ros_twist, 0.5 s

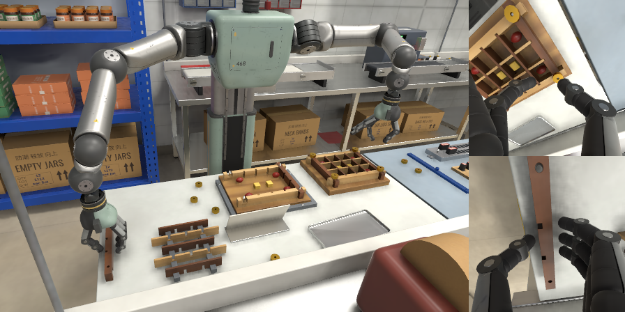R 536 -569 29, 0 8 -100, 0 100 8, 31, tips 0 -25 145, 23 24 147, 0 24 147, -23 24 147. L 378 454 172, 0 0 -100, 62 78 0, 28, tips 0 24 145, 23 -101 131, 0 -22 147, -23 -103 129. Base. Camera 1252 -458 713, -81 29 -50, 31 95 4

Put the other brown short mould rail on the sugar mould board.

right_twist: {linear: {x: 0.000, y: -0.001, z: 0.000}, angular: {x: 0.00, y: 0.00, z: 0.00}}
right_gripper: {position: 0.001}
right_thumb: {thumb_x: 0.000, thumb_y: 0.022, thumb_z: -0.004}
right_index: {index_x: 0.000, index_y: -0.016, index_z: -0.003}
right_middle: {middle_x: 0.000, middle_y: -0.016, middle_z: -0.003}
right_ring: {ring_x: 0.000, ring_y: -0.018, ring_z: -0.003}
left_twist: {linear: {x: 0.000, y: 0.000, z: 0.000}, angular: {x: 0.00, y: 0.00, z: 0.00}}
left_gripper: {position: 0.028}
left_thumb: {thumb_x: 0.000, thumb_y: 0.000, thumb_z: 0.000}
left_index: {index_x: 0.000, index_y: 0.000, index_z: 0.000}
left_middle: {middle_x: 0.000, middle_y: 0.000, middle_z: 0.000}
left_ring: {ring_x: 0.000, ring_y: 0.000, ring_z: 0.000}
cmd_vel: {linear: {x: 0.000, y: 0.000}, angular: {z: 0.000}}
